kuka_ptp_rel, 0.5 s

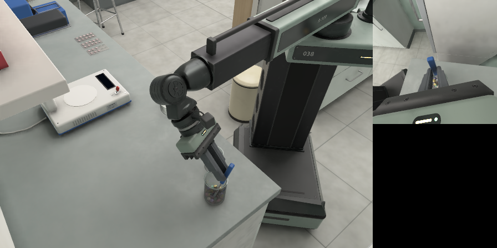R joints 41 188 35 -100 -104, 645 -327 129, 24 54 -80, 91 -41 0, 15. Torso joints 715. Camera 1092 -348 767, -68 -11 -72, -14 99 -1

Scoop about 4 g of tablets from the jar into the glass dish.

GRIP(0.0)
SET_torso({t1 2.0})
